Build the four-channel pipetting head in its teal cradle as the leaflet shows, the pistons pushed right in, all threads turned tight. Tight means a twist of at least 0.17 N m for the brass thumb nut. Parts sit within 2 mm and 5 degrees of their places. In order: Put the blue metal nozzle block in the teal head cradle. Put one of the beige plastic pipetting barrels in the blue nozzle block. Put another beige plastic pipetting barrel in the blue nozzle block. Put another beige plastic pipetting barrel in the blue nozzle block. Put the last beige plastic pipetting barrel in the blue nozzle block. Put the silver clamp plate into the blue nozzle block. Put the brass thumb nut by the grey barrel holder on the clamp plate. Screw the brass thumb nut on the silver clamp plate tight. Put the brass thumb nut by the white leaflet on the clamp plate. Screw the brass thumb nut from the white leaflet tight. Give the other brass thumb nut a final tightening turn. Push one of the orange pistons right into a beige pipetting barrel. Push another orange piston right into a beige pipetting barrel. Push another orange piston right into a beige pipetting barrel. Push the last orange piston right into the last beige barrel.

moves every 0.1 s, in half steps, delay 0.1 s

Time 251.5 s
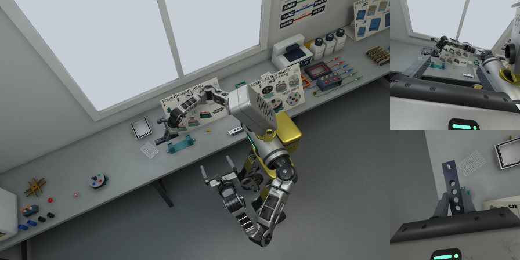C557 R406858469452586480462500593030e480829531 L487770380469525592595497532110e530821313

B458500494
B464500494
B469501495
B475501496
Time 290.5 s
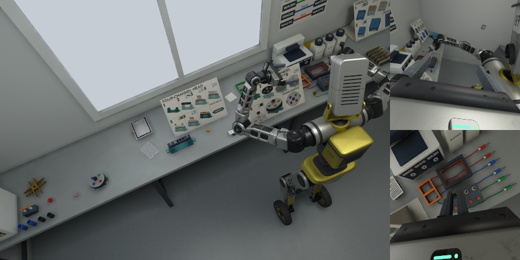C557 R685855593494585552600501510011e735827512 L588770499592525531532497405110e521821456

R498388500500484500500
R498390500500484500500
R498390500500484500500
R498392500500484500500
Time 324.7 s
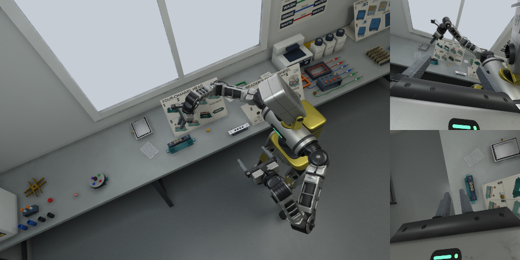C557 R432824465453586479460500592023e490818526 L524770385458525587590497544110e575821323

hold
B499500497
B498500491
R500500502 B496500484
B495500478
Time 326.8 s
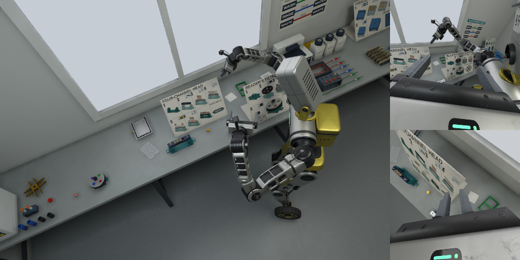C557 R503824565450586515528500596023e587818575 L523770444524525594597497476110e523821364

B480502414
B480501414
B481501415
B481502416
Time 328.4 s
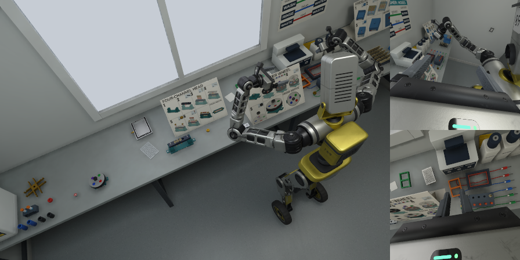C557 R659824588481586548593500537023e719818529 L577770498588525539541497409110e514821449

R498500500 B492500465
B493500471
B495500477
B497500483
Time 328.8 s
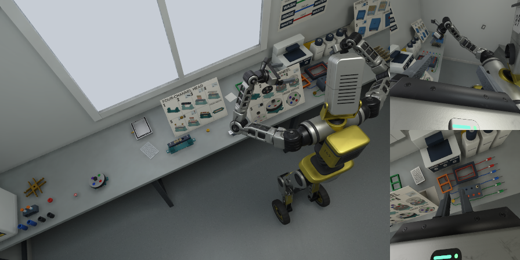C557 R678824582486586550596500527023e731818516 L586770501592525530531497405110e518821458

R496502501 L498500500 B498500490
L498500500
hold
hold
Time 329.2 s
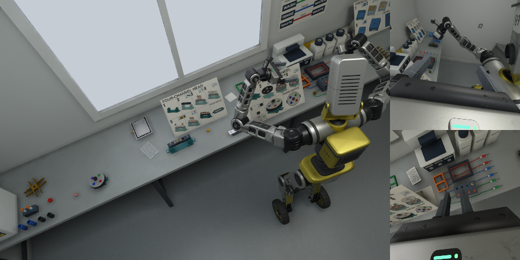C557 R683824579488586550597500523023e734818512 L589770501593525526528497404110e519821461

hold
hold
R512532510500508500500
R523566522500514500503
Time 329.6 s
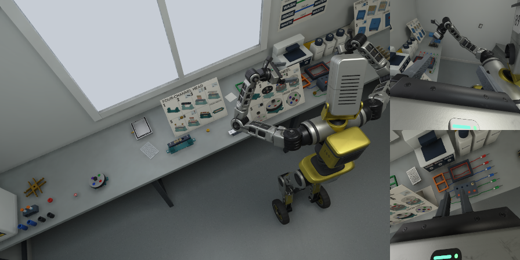C557 R683824579488586550597500523023e734818512 L589770501593525527528497404110e519821461

R532588528500518500500
R535592532500522500500
R535596532500522500500
R535596532500522500500
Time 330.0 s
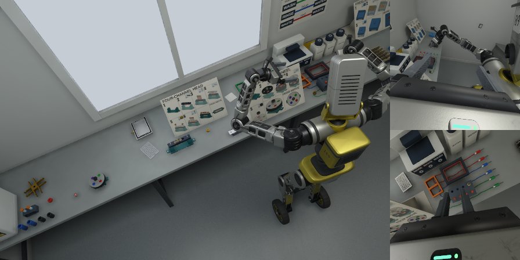C557 R689840585495586551599500510026e737822508 L589770501593525527528497404110e519821461

R537596529500522500500
R535596530500522500500
R532596528500522500500
R530590526502520500500
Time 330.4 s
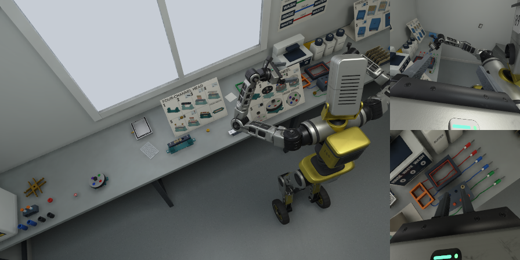C557 R697861591503586551600500494026e737828506 L589770501593525527528497404110e519821461

R524572519502516500500
R515552511500510500500
R507526507500506500500
hold
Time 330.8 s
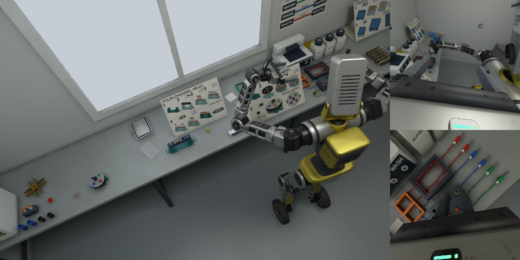C557 R702877596509586551598500482026e734833506 L589770501593525527528497404110e519821461

hold
hold
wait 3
R498498500
hold
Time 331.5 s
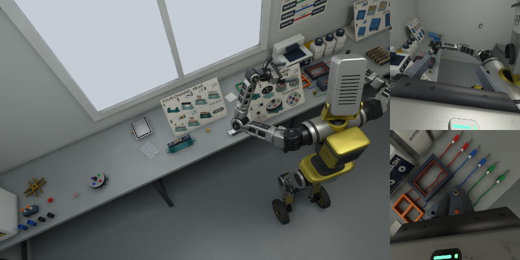C557 R702878596510586551598500481026e734834506 L589770501593525527528497404110e519821461

hold
hold
R501520506
R500538512
R500542510
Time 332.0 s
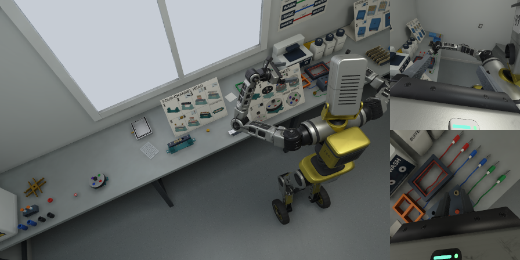C557 R702879597509586551598500481026e733834507 L589770501593525527528497404110e519821461

R499534506
R500530502
R500526500
R500514500
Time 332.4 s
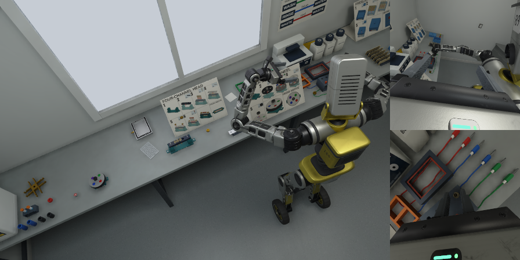C557 R702887598510586551598500481026e731837507 L589770501593525527528497404110e519821461

R500504500
hold
hold
R500500500500500500474
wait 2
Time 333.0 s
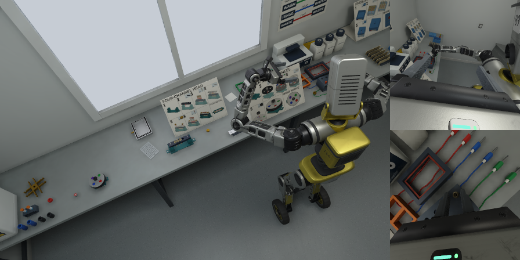C557 R702889598510586551598500481026e731838507 L589770501593525527528497404110e519821461

hold
hold
hold
R500486500500486500500
R500472500500472500500
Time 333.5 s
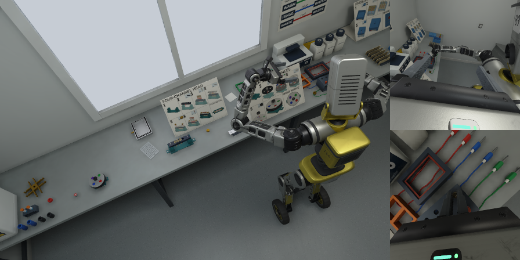C557 R702889598509586551598500482011e731838507 L589770501593525527528497404110e519821461

R500466500500470500500
R500464500500474500500
R500450500500484500500
R498432498
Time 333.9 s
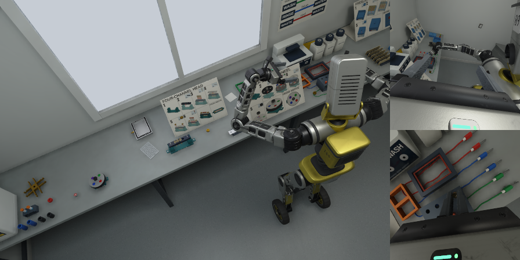C557 R702882598499586552600500502011e735834505 L589770501593525526528497404110e519821461

R494418493500496500500
R487410484500492500500
R473414467500484500500
R459422449500480500500
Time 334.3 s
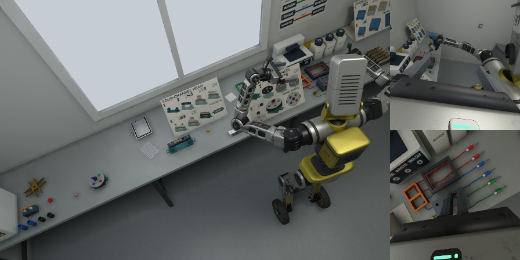C557 R700866596497586552600500506011e737828506 L589770501593525526528497404110e519821461

R453428440498478500500
R448432437498478500500
R448434435498478500500
R447436433500478500500
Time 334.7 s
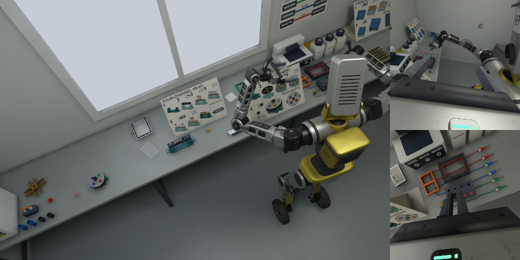C557 R689848583488586550597500524011e741823503 L589770501593525526528497404110e519821461

R445436434500478500500
R445438434498478500500
R445438434498478500500
R445438434498478502500
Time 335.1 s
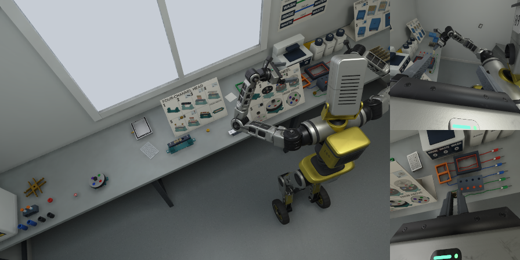C557 R678834568480586547592500539011e741820504 L589770501593525526528497404110e519821461

R447442433498478500500
R450446437500480500500
R459460449500484500500
R470476463500488500500
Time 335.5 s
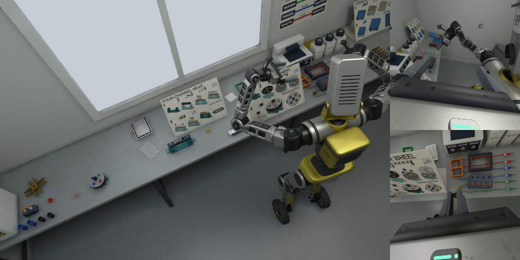C557 R667822554473586544585500553011e737818509 L589770501593525526528497404110e519821461

R486490480
hold
R500500500
hold
B500500501
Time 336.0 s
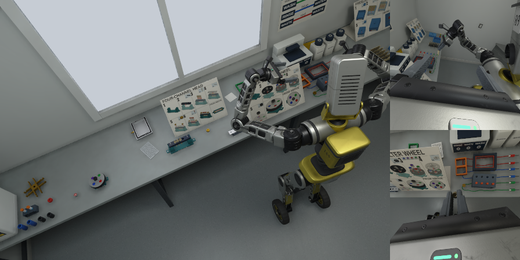C557 R664820551471586543583500556011e735817511 L589770501593525526528497404110e519821461

B500500506
B500500515
B500500526
R498500500 L498500498 B500500537
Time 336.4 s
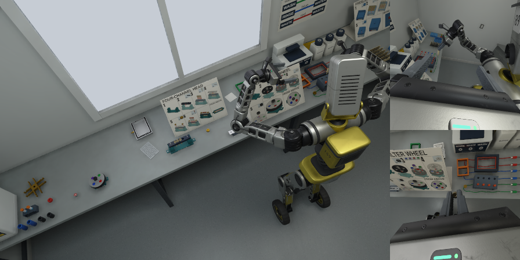C557 R662820551470586542582500558011e733817513 L587770500593525528530497405110e519821459

B500500548
R498500500 B500500557
R498500500500498500500 B500500564
R498500498 B500500569
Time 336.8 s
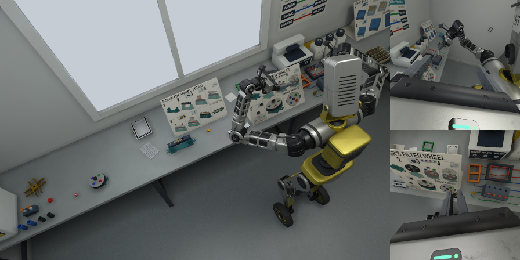C557 R641820554464586537571500570011e720817526 L576770491587525543545497411110e515821442

B500500574
B500500577
B500500579
L500500498 B500500579
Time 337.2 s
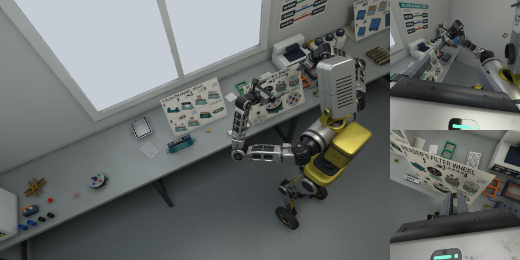C557 R616820552457586529556500583011e696817541 L564770478577525559561497421110e515821415

B500500578
L500500500 B500500574
B500500569
B500500563
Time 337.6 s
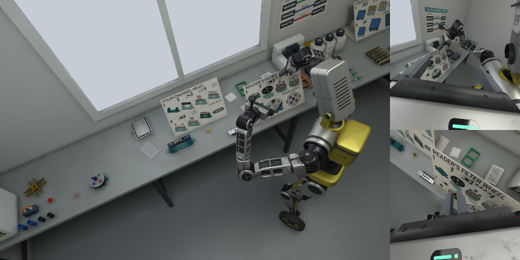C557 R585820542452586517533500595011e668817552 L553770458559525577580497440110e521821387

B500500555
B500500546
B500500536
R500500502 L500500502 B500500526
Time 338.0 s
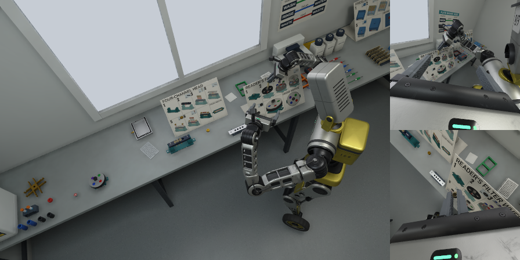C557 R567820533449586509517500599011e646817556 L550770444546525585588497453110e529821368

B500500515
R503500504 L501500504
hold
hold
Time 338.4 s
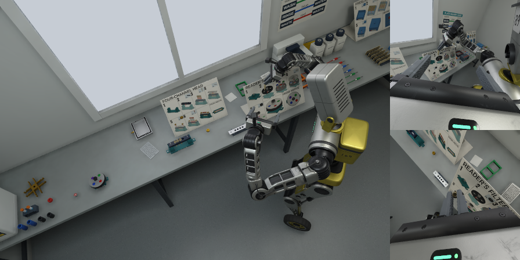C557 R563820530449586507513500599011e640817556 L549770441543525587590497456110e532821363

R500500498500502500500
L500500498
hold
hold
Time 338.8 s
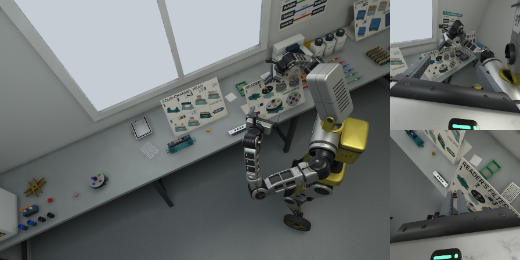C557 R563820530449586508514500599011e640817556 L549770441543525587590497456110e532821363

hold
B505500505
B515500516
B527501529
B539502541
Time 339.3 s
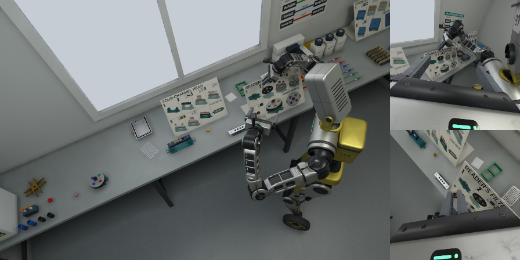C557 R557820530448585506511500599011e635817557 L546770440540525588591498459110e531821362

R494502499 B549502552
B556503561
L498500498 B561503566
B564504569
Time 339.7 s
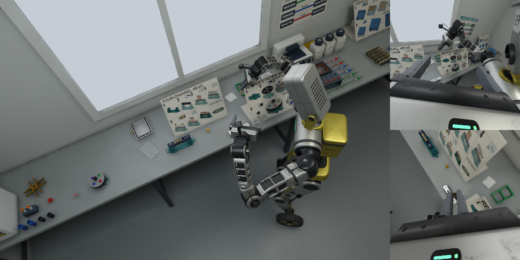C557 R520820522449586498495500600011e597817562 L524770432526525593597497474110e523821354

R500500498 B565504570
B563504568
B558504563
L502500500 B551503555
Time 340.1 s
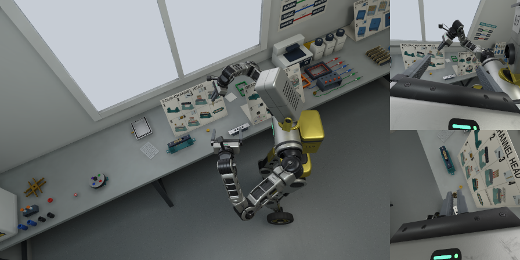C557 R476820505450586487475500597011e543817559 L498770417506525597600497495110e514821340

B542502546
B531501534
B520501522
R505498503
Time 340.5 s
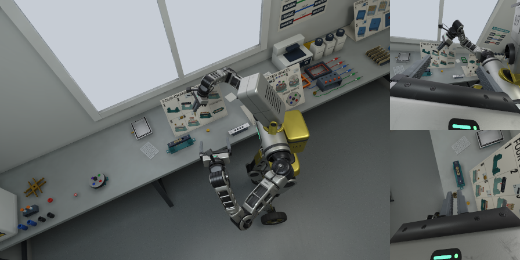C557 R452820489452586481463500593011e507817551 L484770405494525597600497507110e510821330

R505498503 L503498504
hold
hold
hold
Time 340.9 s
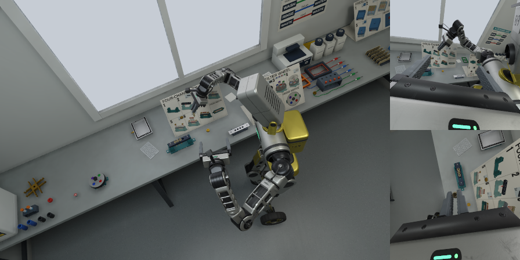C557 R452820489452586481462500593011e504817550 L485770405493525597600497508110e510821329

hold
hold
R484534499
R467570497
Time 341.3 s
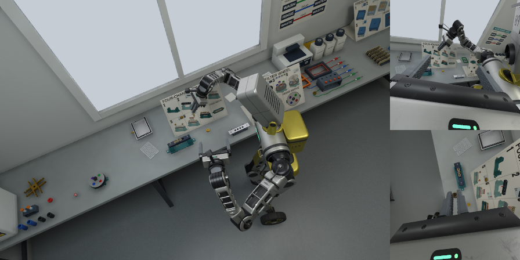C557 R451820488452586480462500593011e504817550 L484770405493525597600497508110e510821329

R456592497
R454598495500498500500
R452600496
R450602494
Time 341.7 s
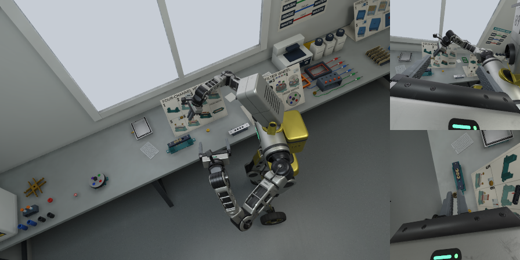C557 R443838488453586480462500592011e507823550 L484770405493525597600497508110e509821329

R452602496
R456596495498498502500
R467578497
R479556498
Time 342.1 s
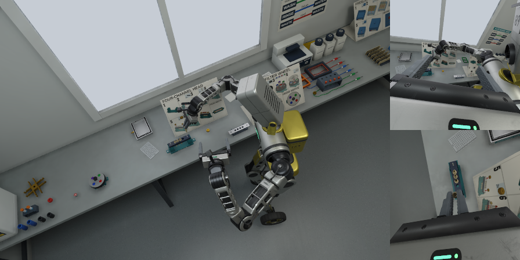C557 R432862487453586479460500592011e507831548 L484770405493525597600497508110e509821329

R490528500
R498508498
hold
R500500500
hold
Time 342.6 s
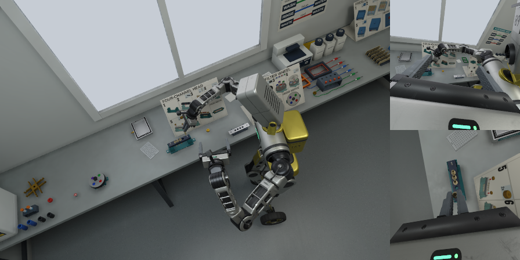C557 R430867487452585479460500592011e508834546 L484770405493525597600497508110e509821329

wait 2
R484510493
R469520486
R469522486
R478518490
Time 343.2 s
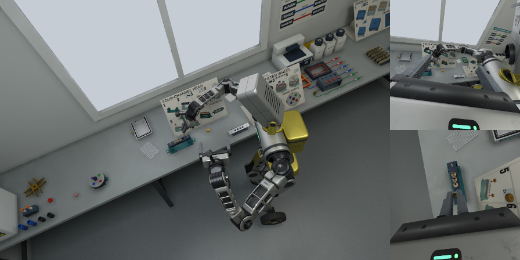C557 R427869485453586479460500592011e505836544 L484770405493525597600497508110e509821329

R487522495
R495528497
R500536500
R500538502
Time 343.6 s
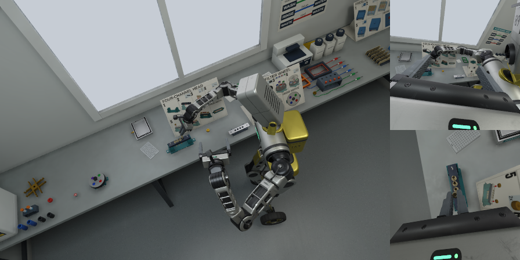C557 R423874484452586479460500592011e504838541 L484770405493525597600497508110e509821329

R500538500
R500532500
R500518500
hold
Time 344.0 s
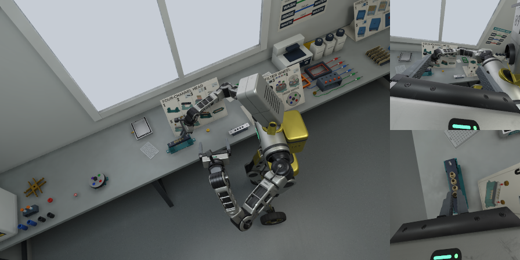C557 R423882484452585479460500592011e505841541 L484770405493525597600497508110e509821329

hold
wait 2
R500510500
R500522500
R502526500
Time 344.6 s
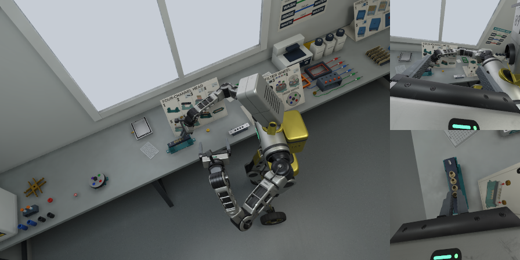C557 R423883484452585479460500592011e505841541 L484770405493525597600497508110e509821329

R500520500
hold
R500504500500500500512
hold
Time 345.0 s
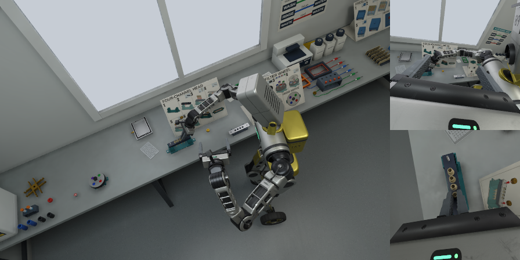C557 R423887484452585479460500592011e506843540 L484770405493525597600497508110e509821329

hold
hold
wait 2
R502468500
R505434497
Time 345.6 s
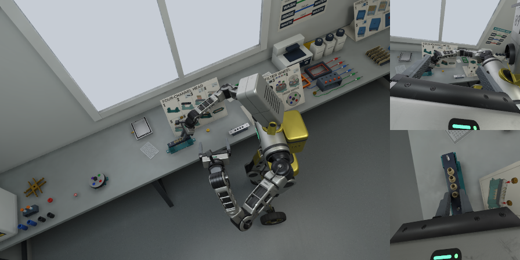C557 R423888484452585479460500592023e506843540 L484770405493525597600497508110e509821329

R513414493
R522410487
R529408484
R533408481
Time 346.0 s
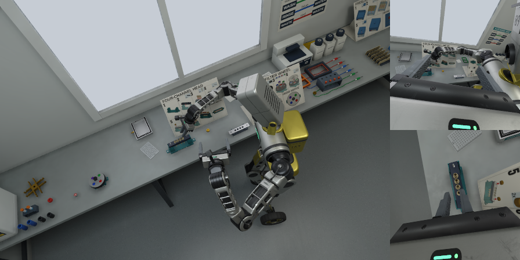C557 R426871482452585479460500592023e504838542 L484770405493525597600497508110e509821329

R534410479
R534410479
R534410479
R536410478
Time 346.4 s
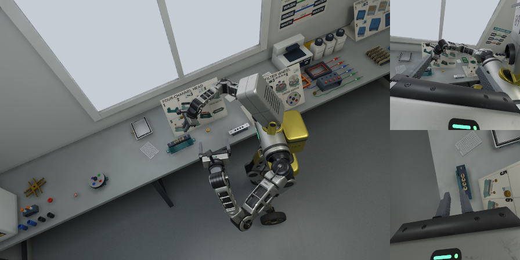C557 R433854478452585479460500592023e501832542 L484770405493525597600497508110e509821329

R536414478
R534422479
R527440484
R520460488e484470491
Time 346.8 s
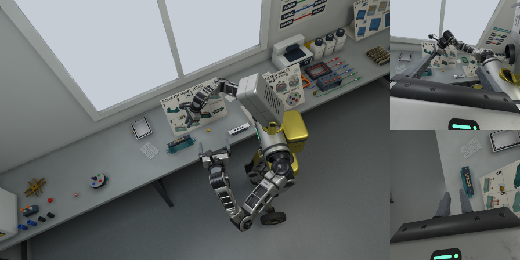C557 R441833473452585479461500592023e495825539 L484770405493525597600497508110e509821329

R509480494e494476499
hold
hold
R500502500
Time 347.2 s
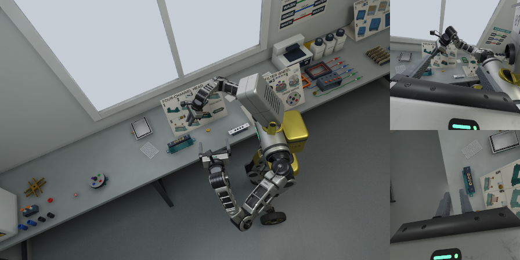C557 R444827472452585479460500592023e493821538 L484770405493525597600497508110e510821329

B499500499
B497500493
B493500481
B489500466
